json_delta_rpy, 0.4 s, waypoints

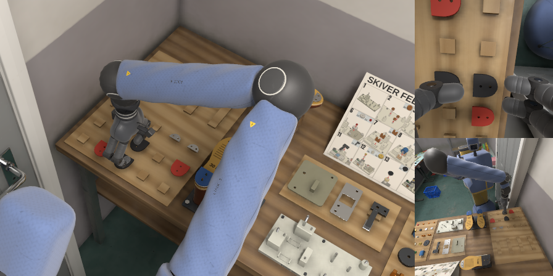R 640 39 99, 0 -1 -100, -96 28 -1, 48, tips 0 -36 158, 15 34 160, -15 35 160. Base. Camera -167 -329 1384, 58 10 -81, 28 -96 8

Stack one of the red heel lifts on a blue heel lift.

{"arm": {"position": {"x": 25.7, "y": 106.0, "z": -48.5}, "rotation": {"roll": 0.6, "pitch": 0.0, "yaw": 0.0}, "thumb": {"thumb_x": 0.0, "thumb_y": -0.1, "thumb_z": -0.1}, "index": {"index_x": 0.0, "index_y": 0.3, "index_z": 0.1}, "middle": {"middle_x": 0.0, "middle_y": 0.0, "middle_z": -0.1}}}
